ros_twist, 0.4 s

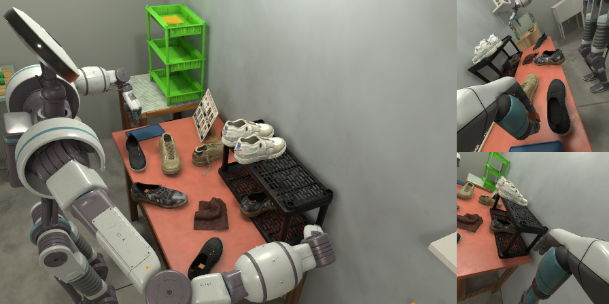R 698 -564 302, 12 13 -98, 70 69 18, 119, tips 21 -12 152, 30 128 154, 6 128 155. L 446 658 169, 1 1 -100, -35 94 1, 5, tips 21 -40 153, 24 -77 155, 9 -55 79. Base. Camera -20 -1189 1399, 40 69 -61, 88 -46 7

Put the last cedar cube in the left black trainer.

right_twist: {linear: {x: 0.000, y: 0.000, z: 0.000}, angular: {x: 0.00, y: 0.00, z: 0.00}}
right_gripper: {position: 0.119}
right_thumb: {thumb_x: 0.000, thumb_y: 0.000, thumb_z: 0.000}
right_index: {index_x: 0.000, index_y: 0.000, index_z: 0.000}
right_middle: {middle_x: 0.000, middle_y: 0.000, middle_z: 0.000}
left_twist: {linear: {x: -0.045, y: -0.087, z: -0.045}, angular: {x: -0.01, y: -0.01, z: -0.67}}
left_gripper: {position: 0.000}
left_thumb: {thumb_x: 0.004, thumb_y: 0.002, thumb_z: 0.003}
left_index: {index_x: 0.000, index_y: 0.000, index_z: 0.000}
left_middle: {middle_x: 0.000, middle_y: -0.002, middle_z: 0.000}
cmd_vel: {linear: {x: 0.000, y: 0.000}, angular: {z: 0.000}}
